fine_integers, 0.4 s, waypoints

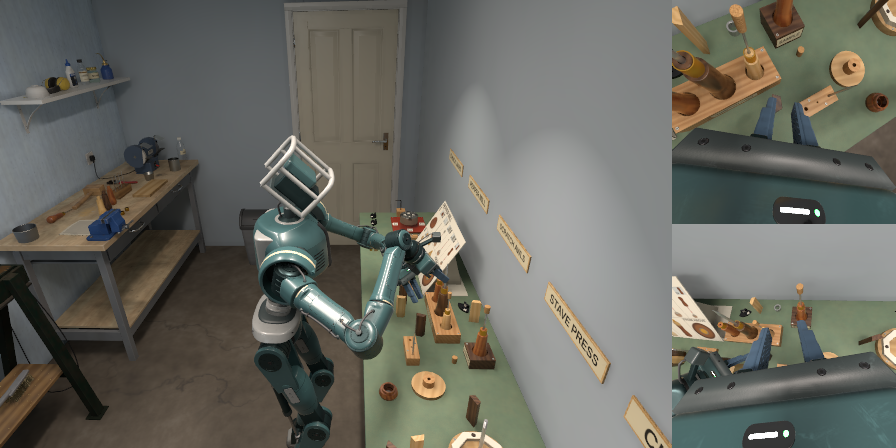R 520 -161 353, 69 21 -69, 28 -96 -1, 37. L 475 -31 168, 45 -38 -81, -65 -76 0, 23. Base. Camera 254 -1254 1076, -5 89 -45, 100 4 -2
52031,-16149,35321,-27571,-3887,-11767,3678,47467,-3059,16796,26351,-9681,8496,2274,0,0,0

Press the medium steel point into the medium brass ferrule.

52033,-16129,35313,-27566,-3887,-11770,3678,42310,-13620,13207,25083,-11405,8327,2274,-3,0,0
